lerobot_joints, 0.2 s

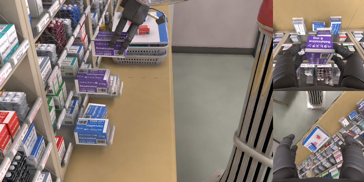R joints 104 -2 -68 59 92 -115 -26, 515 50 642, 0 0 -100, 0 100 0, 126, tips 18 -74 147, 18 74 147, -18 74 147, -18 -74 147. L joints 28 93 -44 137 51 -77 5, 363 462 360, 35 31 -88, -67 75 0, 65, tips 18 43 146, 18 -38 146, -18 -38 146, -18 42 147. Torso joints 703. Camera -354 1009 806, 62 -53 -58, -65 -76 -1
{"right_j1.pos": 104.0, "right_j2.pos": -1.9, "right_j3.pos": -68.0, "right_j4.pos": 59.3, "right_j5.pos": 91.7, "right_j6.pos": -115.4, "right_j7.pos": -25.7, "right_grip.pos": 100, "right_thumb_x.pos": 18.4, "right_thumb_y.pos": -73.8, "right_thumb_z.pos": 146.7, "right_index_x.pos": 18.4, "right_index_y.pos": 73.6, "right_index_z.pos": 146.7, "right_middle_x.pos": -18.4, "right_middle_y.pos": 73.6, "right_middle_z.pos": 146.7, "right_ring_x.pos": -18.4, "right_ring_y.pos": -73.7, "right_ring_z.pos": 146.7, "left_j1.pos": 27.6, "left_j2.pos": 93.2, "left_j3.pos": -44.4, "left_j4.pos": 137.1, "left_j5.pos": 51.0, "left_j6.pos": -77.2, "left_j7.pos": 4.8, "left_grip.pos": 51, "left_thumb_x.pos": 18.4, "left_thumb_y.pos": 43.0, "left_thumb_z.pos": 146.4, "left_index_x.pos": 18.4, "left_index_y.pos": -37.8, "left_index_z.pos": 146.3, "left_middle_x.pos": -18.4, "left_middle_y.pos": -38.4, "left_middle_z.pos": 146.3, "left_ring_x.pos": -18.4, "left_ring_y.pos": 41.7, "left_ring_z.pos": 146.5, "t1.pos": 703.2}

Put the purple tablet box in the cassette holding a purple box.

{"right_j1.pos": 104.0, "right_j2.pos": -1.9, "right_j3.pos": -68.0, "right_j4.pos": 59.2, "right_j5.pos": 91.6, "right_j6.pos": -115.4, "right_j7.pos": -25.7, "right_grip.pos": 100, "right_thumb_x.pos": 18.4, "right_thumb_y.pos": -73.8, "right_thumb_z.pos": 146.7, "right_index_x.pos": 18.4, "right_index_y.pos": 73.6, "right_index_z.pos": 146.7, "right_middle_x.pos": -18.4, "right_middle_y.pos": 73.6, "right_middle_z.pos": 146.7, "right_ring_x.pos": -18.4, "right_ring_y.pos": -73.6, "right_ring_z.pos": 146.7, "left_j1.pos": 26.7, "left_j2.pos": 96.6, "left_j3.pos": -45.7, "left_j4.pos": 134.4, "left_j5.pos": 51.7, "left_j6.pos": -72.7, "left_j7.pos": 5.1, "left_grip.pos": 40, "left_thumb_x.pos": 18.4, "left_thumb_y.pos": 39.3, "left_thumb_z.pos": 146.1, "left_index_x.pos": 18.4, "left_index_y.pos": -26.6, "left_index_z.pos": 144.8, "left_middle_x.pos": -18.4, "left_middle_y.pos": -26.7, "left_middle_z.pos": 144.8, "left_ring_x.pos": -18.4, "left_ring_y.pos": 26.9, "left_ring_z.pos": 144.7, "t1.pos": 703.1}
